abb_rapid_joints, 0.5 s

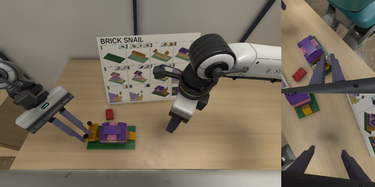R joints 82 39 -83 130 -93 95 30, 319 -120 127, 0 1 -100, 87 -50 0, 80. L joints 59 75 -70 127 -68 75 -74, 266 188 111, -29 -50 -82, -86 50 0, 15. Torso joints 324. Base. Head 0 54. Camera 143 0 523, 58 0 -81, 0 -100 0
T_ROB_R: MoveAbsJ [82.2,38.8,-82.6,129.8,-93.0,95.5,30.2], vmax, fine, tool0;
T_ROB_R: g_MoveTo 80.3;
T_ROB_L: MoveAbsJ [59.1,75.3,-69.8,127.4,-68.4,75.5,-74.5], vmax, fine, tool0;
T_ROB_L: g_MoveTo 14.7;
Set_torso [323.8];
Set_base [0.0,0.0,0.0];
Set_head [0.0,54.4];

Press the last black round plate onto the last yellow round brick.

T_ROB_L: MoveAbsJ [58.8,75.0,-70.0,127.1,-68.6,75.4,-74.6], vmax, fine, tool0;
T_ROB_L: g_MoveTo 29.7;
Set_base [-0.1,0.0,0.0];
